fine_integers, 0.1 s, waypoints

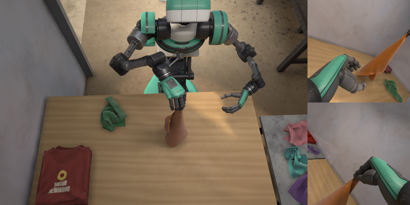R 605 -67 1311, 44 23 -87, 75 44 50, 0, tips 14 45 125, 23 48 125, 5 51 128, -13 47 121, -28 49 109. L 490 205 1065, -2 -94 -35, -100 2 0, 47, tips 15 -16 125, 21 -78 126, 4 -78 125, -13 -79 122, -27 -80 110. Base. Camera 963 -194 2176, -40 1 -92, 2 100 0
60487,-6663,131149,13982,24207,6288,0,1418,4457,12510,2331,4815,12501,450,5071,12800,-1284,4729,12122,-2778,4880,10933,49049,20497,106455,14435,-14818,10087,4689,1497,-1587,12453,2077,-7789,12562,416,-7762,12537,-1282,-7895,12179,-2732,-8021,10961,0,0,0

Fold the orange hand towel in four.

62621,-7464,131011,16193,22134,5912,0,1716,6914,11505,1925,3525,11932,495,3995,12220,-1280,4711,12114,-2774,4876,10933,49058,20523,106391,14441,-14848,10178,4683,1492,-1612,12453,2083,-7844,12559,414,-7751,12538,-1284,-7875,12177,-2724,-8097,10963,-11,55,1
